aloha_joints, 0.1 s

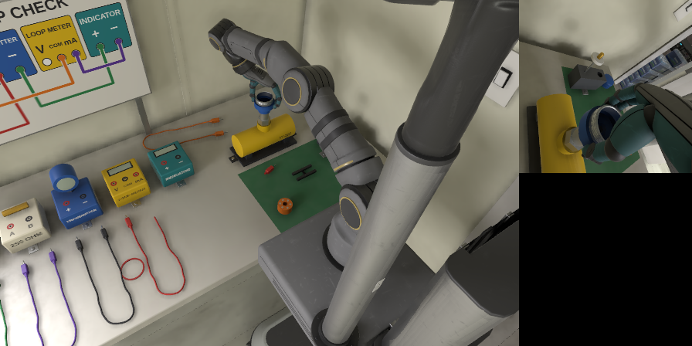R joints 5 61 18 42 -36 110 146, 541 -62 183, 0 0 -100, -78 -63 0, 51, tips 11 9 105, 20 71 105, 4 73 106. Torso joints 579. Base. Camera -177 400 882, 54 -34 -77, -52 -85 0
[0.093, 1.059, 0.311, 0.735, -0.624, 1.917, 2.551, 0.63, 0.011, 0.009, 0.105, 0.020, 0.071, 0.105, 0.004, 0.073, 0.106, 0.579, 0.000, 0.000, 0.000]

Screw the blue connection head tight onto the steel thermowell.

[0.092, 1.055, 0.312, 0.732, -0.622, 1.931, 2.550, 0.45, 0.015, 0.020, 0.104, 0.018, 0.065, 0.105, 0.004, 0.068, 0.105, 0.579, 0.000, 0.000, 0.000]
